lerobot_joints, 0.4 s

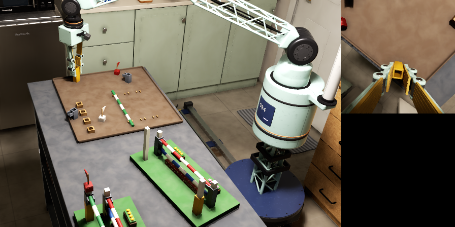R joints 26 64 50 0 67 -149, 978 -459 68, 0 0 -100, 84 54 0, 25. Torso joints 155. Base. Camera 1380 1344 1122, -38 -72 -58, -91 41 9
{"j1.pos": 25.8, "j2.pos": 63.7, "j3.pos": 49.6, "j4.pos": -0.1, "j5.pos": 66.6, "j6.pos": -148.6, "grip.pos": 14, "t1.pos": 155.0, "forward.pos": 0.0, "left.pos": 0.0, "turn_left.pos": 0.0}

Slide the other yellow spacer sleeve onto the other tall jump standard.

{"j1.pos": 25.8, "j2.pos": 63.5, "j3.pos": 49.5, "j4.pos": -0.1, "j5.pos": 66.8, "j6.pos": -148.6, "grip.pos": 8, "t1.pos": 155.0, "forward.pos": -0.1, "left.pos": 0.0, "turn_left.pos": 0.0}
